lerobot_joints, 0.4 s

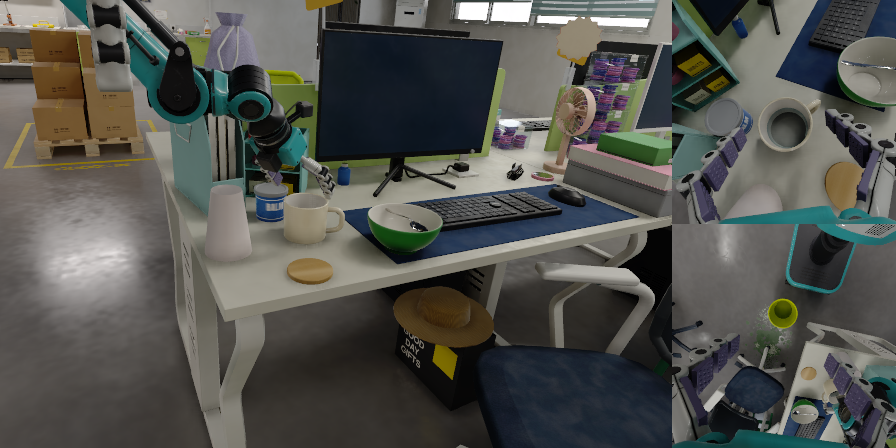R joints 3 -3 102 0 90 -3, 431 -199 360, 0 0 -100, 0 100 0, 116. L joints -13 53 136 -32 64 -124, 758 133 114, 53 37 -77, 57 -82 0, 110. Torso joints 138. Camera 420 -658 420, 43 81 -41, 90 -44 7
{"right_j1.pos": 2.9, "right_j2.pos": -3.3, "right_j3.pos": 102.5, "right_j4.pos": -0.1, "right_j5.pos": 89.9, "right_j6.pos": -2.9, "right_grip.pos": 100, "left_j1.pos": -13.2, "left_j2.pos": 52.8, "left_j3.pos": 136.3, "left_j4.pos": -32.0, "left_j5.pos": 64.5, "left_j6.pos": -124.3, "left_grip.pos": 95, "t1.pos": 137.8}

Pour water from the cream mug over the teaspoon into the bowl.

{"right_j1.pos": 2.9, "right_j2.pos": -3.3, "right_j3.pos": 102.5, "right_j4.pos": 0.0, "right_j5.pos": 89.9, "right_j6.pos": -2.9, "right_grip.pos": 100, "left_j1.pos": -12.1, "left_j2.pos": 60.6, "left_j3.pos": 140.6, "left_j4.pos": -31.5, "left_j5.pos": 63.9, "left_j6.pos": -125.2, "left_grip.pos": 95, "t1.pos": 137.8}
